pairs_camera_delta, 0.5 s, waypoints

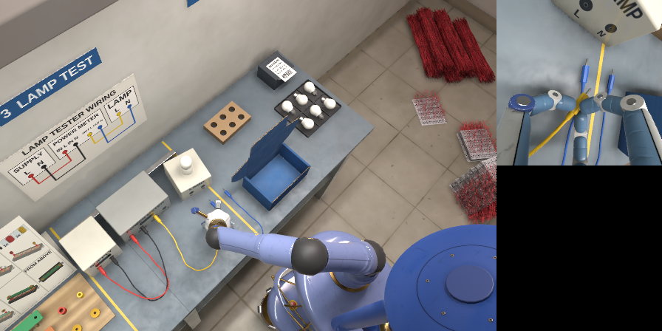R -111 179 1462, -7 -16 98, 88 -48 -1, 9, tips 0 -14 132, 8 5 130, -11 9 131. Base. Camera 1437, 7 -44 -90

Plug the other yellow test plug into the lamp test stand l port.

position x=-10 y=-4 z=-3 rotation rx=+0.7 ry=+0.0 rz=-2.2 grip=-9 thumb thumb_x=+0 thumb_y=+3 thumb_z=-2 index index_x=-1 index_y=+0 index_z=+1 middle middle_x=+3 middle_y=-4 middle_z=-2 | base forward=+0 left=+0 turn_left=+0.0
